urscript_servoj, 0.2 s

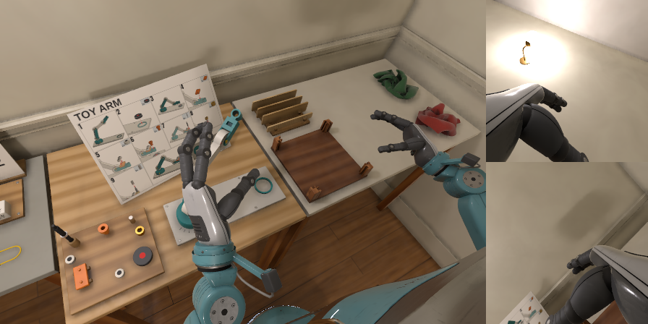R joints -21 15 29 122 95 -34 22, 410 -326 295, 61 80 0, 79 -61 5, 96, tips 15 -12 123, 21 106 124, 4 106 125. L joints 2 36 -31 139 94 29 -21, 404 112 441, 64 -76 14, -48 -53 -70, 96, tips 15 12 123, 21 -106 124, 4 -106 125. Torso joints 382. Base. Camera 181 235 771, 49 -33 -81, -47 -88 7
servoj([-0.3635, 0.2593, 0.5105, 2.1365, 1.6622, -0.5863, 0.3837]) # right
rq_move(0) # right
set_thumb([0.015, -0.012, 0.123]) # right
set_index([0.021, 0.106, 0.124]) # right
set_middle([0.004, 0.106, 0.125]) # right
servoj([0.0265, 0.6341, -0.5424, 2.4186, 1.6409, 0.5143, -0.3710]) # left
rq_move(0) # left
set_thumb([0.015, 0.012, 0.123]) # left
set_index([0.021, -0.106, 0.124]) # left
set_middle([0.004, -0.106, 0.125]) # left
set_torso([0.382])
set_base([0.000, 0.000, 0.0000])

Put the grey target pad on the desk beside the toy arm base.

servoj([-0.3638, 0.2602, 0.5106, 2.1375, 1.6610, -0.5856, 0.3858]) # right
servoj([0.0074, 0.7491, -0.4588, 2.4012, 1.4776, 0.2104, -0.0484]) # left
